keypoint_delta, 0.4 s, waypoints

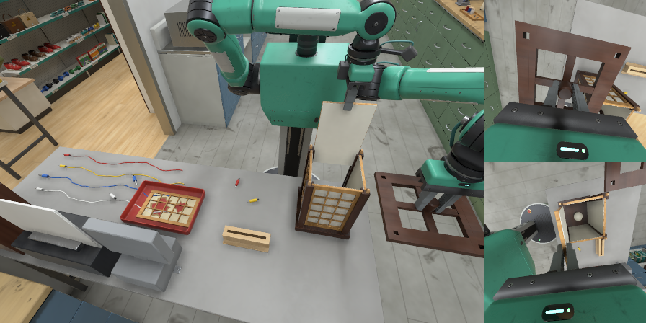R 261 372 538, 0 100 -1, -23 -1 -97, 6. L 388 477 279, -1 100 -1, -98 0 21, 27. Base. Camera 819, -6 73 68, 100 8 0

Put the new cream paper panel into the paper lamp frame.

R501617499499499494502499506 L500500500526499494474499506 B500500500
